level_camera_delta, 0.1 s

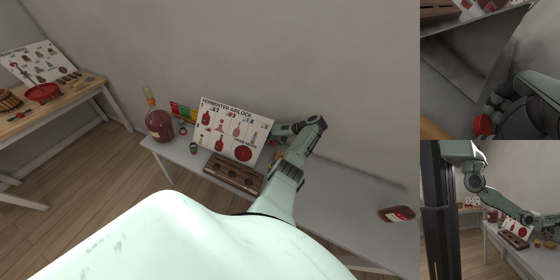R 399 708 537, 7 99 13, -87 0 49, 31, tips 19 32 148, 31 84 150, 8 80 150, -13 51 67. Camera 759, 0 79 61, 100 0 0

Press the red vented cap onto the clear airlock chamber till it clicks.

R499476499500500500485t502519494i498489497m500490496r500499501
